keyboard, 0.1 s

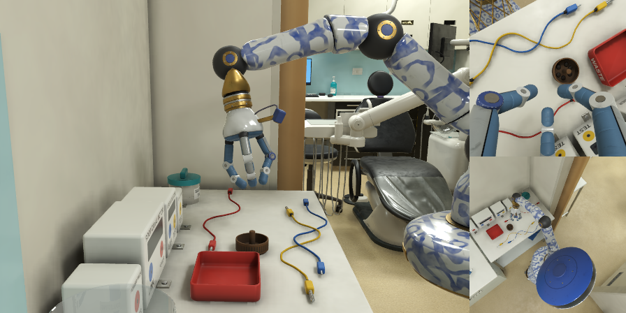R 36 244 936, 18 94 -28, -88 3 -48, 31, tips 0 -24 146, 20 12 146, -20 12 146. Base. Camera 1269, 0 20 98, 100 0 0

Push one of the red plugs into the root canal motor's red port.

> a10 f9 s6 k4 q1 j1
